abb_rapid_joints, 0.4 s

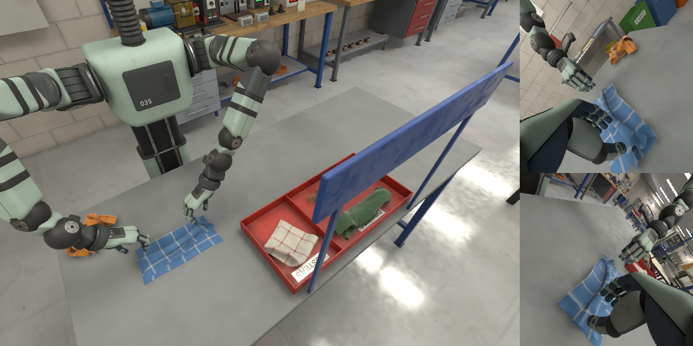R joints 122 31 -7 107 -25 -26 -107, 404 -247 81, -1 0 -100, 6 100 0, 35, tips 13 16 104, 18 63 105, 3 63 105, -11 63 102. L joints 108 9 38 106 2 0 -82, 401 -42 83, 0 -1 -100, -8 100 -1, 34, tips 13 -16 105, 18 -63 105, 3 -63 105, -11 -63 103. Torso joints 835. Base. Camera 922 -155 770, -58 39 -72, 57 82 -1
T_ROB_R: MoveAbsJ [122.1,31.2,-6.6,106.6,-25.1,-25.8,-107.4], vmax, fine, tool0;
T_ROB_R: g_MoveTo 34.5;
T_ROB_R: Set_thumb [12.9,16.0,104.3];
T_ROB_R: Set_index [17.7,63.0,105.4];
T_ROB_R: Set_middle [3.4,63.3,105.2];
T_ROB_R: Set_ring [-10.9,62.7,102.4];
T_ROB_L: MoveAbsJ [107.9,9.2,38.4,106.5,2.0,-0.4,-82.2], vmax, fine, tool0;
T_ROB_L: g_MoveTo 34.5;
T_ROB_L: Set_thumb [13.1,-15.9,104.6];
T_ROB_L: Set_index [17.6,-63.2,105.0];
T_ROB_L: Set_middle [3.1,-62.8,105.3];
T_ROB_L: Set_ring [-10.7,-63.2,102.5];
Set_torso [834.7];
Set_base [0.0,0.0,0.0];

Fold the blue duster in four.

T_ROB_R: MoveAbsJ [123.5,31.1,-6.7,105.7,-25.0,-27.7,-106.3], vmax, fine, tool0;
T_ROB_R: Set_thumb [12.8,15.4,104.8];
T_ROB_R: Set_index [17.8,62.9,105.4];
T_ROB_R: Set_middle [3.4,63.0,105.5];
T_ROB_R: Set_ring [-10.8,62.7,102.5];
T_ROB_L: MoveAbsJ [109.2,9.6,38.6,106.0,2.3,-2.2,-81.7], vmax, fine, tool0;
T_ROB_L: g_MoveTo 34.3;
T_ROB_L: Set_thumb [13.0,-16.0,104.6];
T_ROB_L: Set_middle [3.2,-62.7,105.3];
T_ROB_L: Set_ring [-10.6,-63.3,102.5];
Set_base [0.0,-0.1,0.0];
